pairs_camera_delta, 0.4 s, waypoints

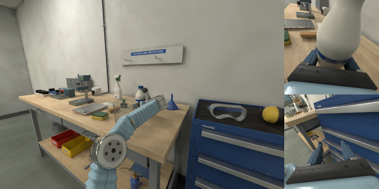R 478 315 252, -30 6 95, 95 -5 31, 58. L -19 76 750, -49 15 86, 86 -11 51, 72. Camera 1208, 0 -98 -21

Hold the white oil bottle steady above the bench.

R: position x=-71 y=-54 z=+0 rotation rx=-2.0 ry=-4.6 rz=-9.7 | L: position x=+37 y=-18 z=-50 rotation rx=+4.3 ry=+10.0 rz=+8.7 grip=-10
